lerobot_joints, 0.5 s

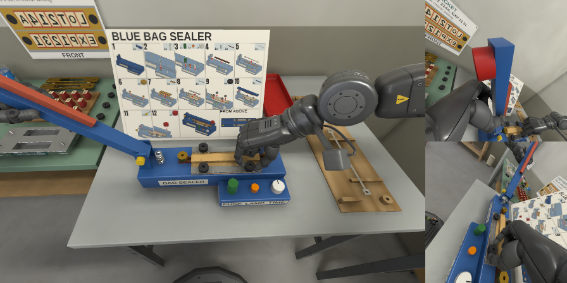R joints 149 47 -140 127 -54 29 156, 390 -114 85, 0 0 -100, 27 96 0, 11, tips 15 28 125, 15 66 126, 6 44 74, -10 40 66, -21 39 60. L joints 97 97 -82 117 164 -36 11, 432 269 243, -3 -99 -17, -100 3 0, 16, tips 15 -24 124, 15 -66 126, 6 -45 62, -10 -43 55, -22 -41 51. Torso joints 171. Base. Head -4 40. Camera 167 -5 445, 63 -5 -77, -7 -100 1
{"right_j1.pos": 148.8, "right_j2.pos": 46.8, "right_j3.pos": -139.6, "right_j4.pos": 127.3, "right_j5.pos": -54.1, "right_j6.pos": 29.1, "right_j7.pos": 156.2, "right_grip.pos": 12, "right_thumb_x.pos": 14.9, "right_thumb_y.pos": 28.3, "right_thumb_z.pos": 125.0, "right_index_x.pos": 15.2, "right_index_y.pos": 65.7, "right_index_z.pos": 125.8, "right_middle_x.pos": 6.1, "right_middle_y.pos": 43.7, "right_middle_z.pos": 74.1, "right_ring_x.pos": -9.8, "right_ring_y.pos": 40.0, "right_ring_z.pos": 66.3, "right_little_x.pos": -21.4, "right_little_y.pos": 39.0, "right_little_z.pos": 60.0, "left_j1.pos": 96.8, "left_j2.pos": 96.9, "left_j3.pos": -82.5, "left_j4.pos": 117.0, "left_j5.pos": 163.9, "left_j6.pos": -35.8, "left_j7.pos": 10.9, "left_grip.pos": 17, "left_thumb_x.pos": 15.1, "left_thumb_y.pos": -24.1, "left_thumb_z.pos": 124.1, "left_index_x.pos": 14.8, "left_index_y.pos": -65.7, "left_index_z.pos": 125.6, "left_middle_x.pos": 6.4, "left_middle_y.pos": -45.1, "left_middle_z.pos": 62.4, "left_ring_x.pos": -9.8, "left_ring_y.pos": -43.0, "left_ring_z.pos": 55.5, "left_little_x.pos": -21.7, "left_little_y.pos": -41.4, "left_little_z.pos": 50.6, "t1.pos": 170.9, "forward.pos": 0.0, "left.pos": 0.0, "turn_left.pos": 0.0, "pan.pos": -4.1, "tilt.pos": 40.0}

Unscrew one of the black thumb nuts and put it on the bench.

{"right_j1.pos": 132.3, "right_j2.pos": 48.0, "right_j3.pos": -122.0, "right_j4.pos": 115.7, "right_j5.pos": -41.8, "right_j6.pos": 51.8, "right_j7.pos": 120.2, "right_grip.pos": 0, "right_thumb_x.pos": 16.3, "right_thumb_y.pos": 40.9, "right_thumb_z.pos": 121.7, "right_index_x.pos": 17.1, "right_index_y.pos": 53.9, "right_index_z.pos": 122.9, "right_middle_x.pos": 6.1, "right_middle_y.pos": 43.7, "right_middle_z.pos": 71.1, "right_ring_x.pos": -9.8, "right_ring_y.pos": 40.0, "right_ring_z.pos": 63.3, "right_little_x.pos": -20.4, "right_little_y.pos": 39.0, "right_little_z.pos": 57.0, "left_j1.pos": 96.8, "left_j2.pos": 96.9, "left_j3.pos": -82.4, "left_j4.pos": 116.9, "left_j5.pos": 163.9, "left_j6.pos": -36.0, "left_j7.pos": 11.1, "left_grip.pos": 1, "left_thumb_x.pos": 18.3, "left_thumb_y.pos": -39.0, "left_thumb_z.pos": 120.2, "left_index_x.pos": 17.0, "left_index_y.pos": -50.2, "left_index_z.pos": 120.6, "left_middle_x.pos": 6.4, "left_middle_y.pos": -45.2, "left_middle_z.pos": 62.3, "left_ring_x.pos": -9.9, "left_ring_y.pos": -43.2, "left_ring_z.pos": 55.1, "left_little_x.pos": -21.4, "left_little_y.pos": -41.4, "left_little_z.pos": 50.6, "t1.pos": 170.9, "forward.pos": -0.2, "left.pos": 0.0, "turn_left.pos": 0.0, "pan.pos": -4.0, "tilt.pos": 40.0}
